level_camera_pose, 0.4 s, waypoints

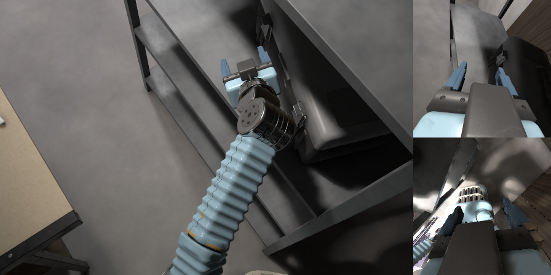R 561 800 167, 0 100 0, 98 0 -18, 94. L 98 749 444, -8 53 85, 94 -25 24, 68. Camera 1743, 3 94 34, 100 -3 0
R640700292500600500598500482094 L525687361492553585594475524068

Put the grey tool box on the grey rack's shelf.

L513693362492553585594475525068
